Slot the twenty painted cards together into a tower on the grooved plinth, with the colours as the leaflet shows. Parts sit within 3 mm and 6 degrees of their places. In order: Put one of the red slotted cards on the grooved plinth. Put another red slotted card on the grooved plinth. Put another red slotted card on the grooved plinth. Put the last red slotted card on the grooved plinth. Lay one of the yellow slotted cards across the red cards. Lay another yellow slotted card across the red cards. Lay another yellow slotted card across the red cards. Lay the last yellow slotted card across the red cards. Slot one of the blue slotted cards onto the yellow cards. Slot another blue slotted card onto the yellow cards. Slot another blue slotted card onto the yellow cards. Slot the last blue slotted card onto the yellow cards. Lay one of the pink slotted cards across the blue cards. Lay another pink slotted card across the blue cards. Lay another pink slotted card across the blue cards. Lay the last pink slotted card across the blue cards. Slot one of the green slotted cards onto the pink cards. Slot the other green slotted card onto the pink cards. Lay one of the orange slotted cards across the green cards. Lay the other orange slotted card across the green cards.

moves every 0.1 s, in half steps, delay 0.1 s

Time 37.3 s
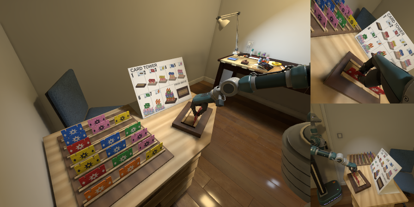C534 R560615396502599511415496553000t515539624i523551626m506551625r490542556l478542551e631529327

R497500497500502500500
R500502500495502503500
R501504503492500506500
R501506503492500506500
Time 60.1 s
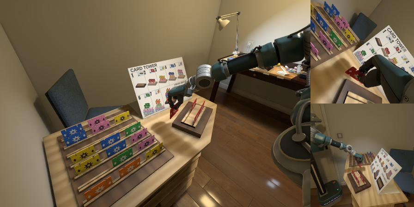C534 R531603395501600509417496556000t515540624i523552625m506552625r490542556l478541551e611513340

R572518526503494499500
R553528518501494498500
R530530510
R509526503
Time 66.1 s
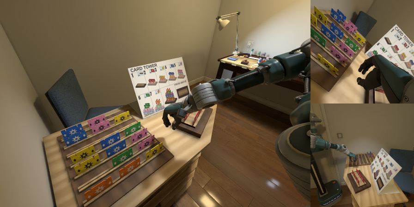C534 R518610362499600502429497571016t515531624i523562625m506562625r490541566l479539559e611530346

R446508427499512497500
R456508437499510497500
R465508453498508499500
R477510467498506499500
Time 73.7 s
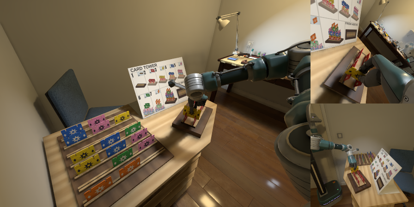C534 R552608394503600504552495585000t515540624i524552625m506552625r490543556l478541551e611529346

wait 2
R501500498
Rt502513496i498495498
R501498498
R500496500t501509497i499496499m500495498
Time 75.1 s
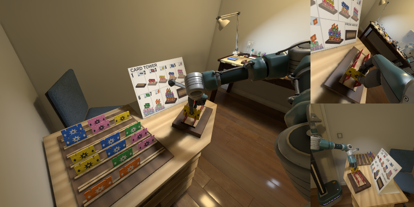C534 R551606394503600504552495585005t515536624i524556625m506557625r490542556l478541551e611529346

R494462498500498500500r500499507
R485462499500494500500
R466470499498488499500r500499505l500500502
R449482500498480499500r500500502
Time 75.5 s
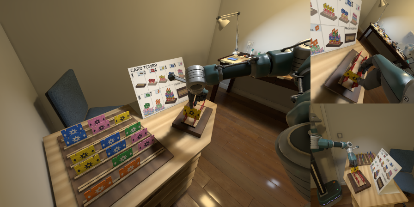C534 R549598395503600504550495587016t515531624i524562625m506563625r490541564l479539556e611529346

R428496501499472502500r500500502l500500502
R415504503499468502500
R406512503498464499500l501500502
R405516502500462500500
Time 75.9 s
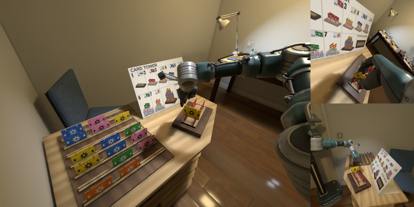C534 R533598395502600503530496595016t515531624i524562625m506563625r490541566l478539558e603536352

R405516502499464502500
R405516502499464502500
R405516502500462500500
R404516504499462502500
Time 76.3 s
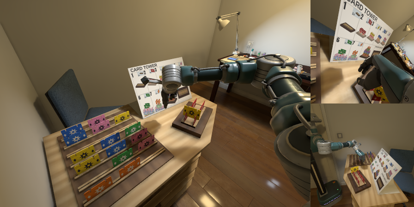C534 R512602396501600502502498600017t515531624i524562625m506563625r490541566l479539559e592546358

R404516504499464502500
R405516502499464502500
R405516502499462502500
R405516502499462502500
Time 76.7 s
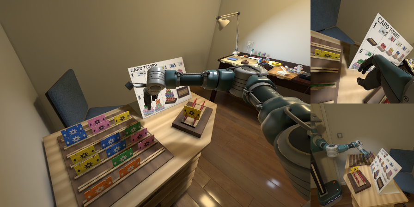C534 R493605398501600501478499597017t515531624i524562625m506563625r490541566l479539559e582554360

R405516502499464502500
R406516503499464502500
R417514502501468503500
R432512503502472501500
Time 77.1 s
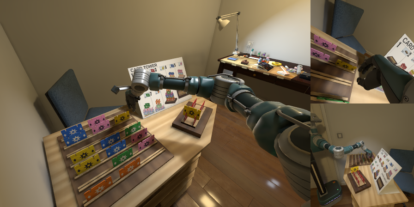C534 R472609399500600500451500587017t515531624i524562625m506563625r490541566l479539559e566563361

R451512501500480500500
R468512500499488502500
R485508499501494503500
hold
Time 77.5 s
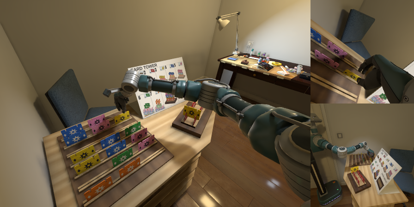C534 R460613399500600499438501578017t515531624i524562625m506563625r490541566l479539559e557567360

R501500496
hold
hold
R501506496
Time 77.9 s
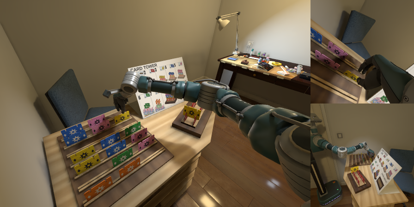C534 R459613399500600500437500578017t515531624i524562625m506563625r490541566l479539559e556567360

R502518494
R502526494t500505500i500495500m500495500
R504530495
R503528497t500505500i500495500m500494500
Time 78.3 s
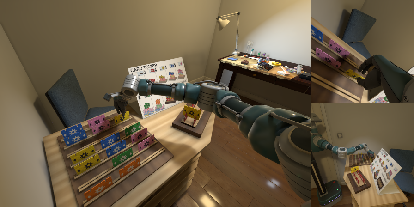C534 R459618399500600500437500578012t515533624i524560625m506561626r490541566l479539559e557569359

R501520496t500505500i500495500m500494500
R501512496t500504500i500495500m500494500
R501504498t500504500i500494500m500494500
R501500498t500505500
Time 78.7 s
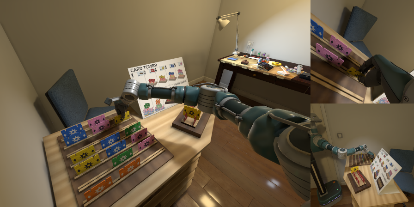C534 R460622399500600500437500578001t515538625i524554626m506554626r490541566l479539559e557570359

R501500496t501504498i499498499m500498498r500500499
Rt501509497i498497498m499496497r500500497l500500498
Rt502513495i498495497m499494496
Rr500500497l501500497
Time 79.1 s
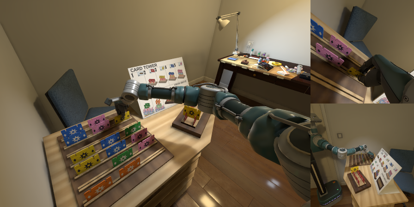C534 R459622399500600500437500578000t515539624i523553625m506553625r490541565l479539558e557570359

Ri499494498r500500497
Rl501501498
R503490499r500500497l500500498
R501476498
R501456498500500500500r500501497l500500498
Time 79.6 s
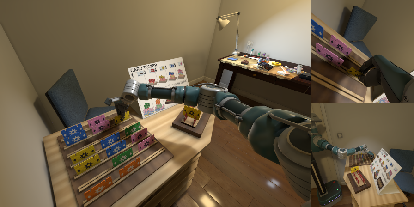C534 R460622399500600500437500578000t515540624i524552625m506552625r490540561l479540555e557570359

R505440497
R515434499500504500500
R530436499500510500500r500501498l500501498
R552444501500518500500
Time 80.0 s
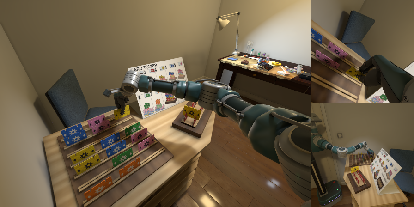C534 R462609399500600500439500579000t515540624i524552625m506552625r490541559l479540553e559566360

R575450502502528501500
R592460503503534499500r500501498l500501499
R600468504501536498500
R602474504500536500500
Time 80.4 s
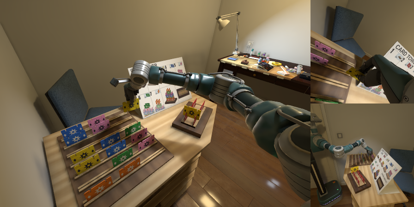C534 R479599400500600501457499590000t515540624i524552625m506552625r490542556l478541551e574558361

R604476503500536500500
R604478503501538498500
R604478505501538498500
R604478505500538500500
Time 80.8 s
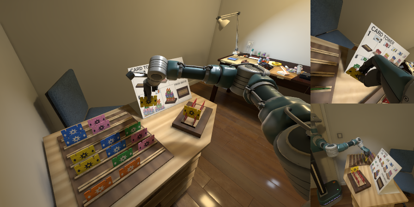C534 R501594401500600502484498599000t515540624i524552625m506552625r490543556l478541551e589548359

R604476503502538501500
R604478503503536499500
R604478505501536498500
R604478505500538500500
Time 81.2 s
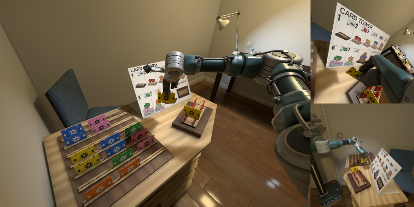C534 R524590403500600504512496599000t515540624i524552625m506552625r490543556l478541551e603535352

R604478503501538498500
R600484504501536498500
R594494504500534500500
R579510503502528501500
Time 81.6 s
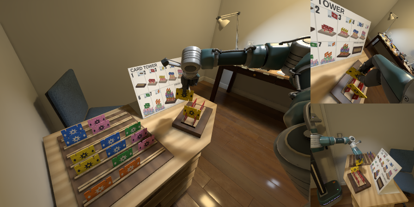C534 R543586404502600504536496593000t515540624i524552625m506552625r490543556l478541551e610527346

R559524501503522499500
R538536500501516498500
R522546499
R509546499
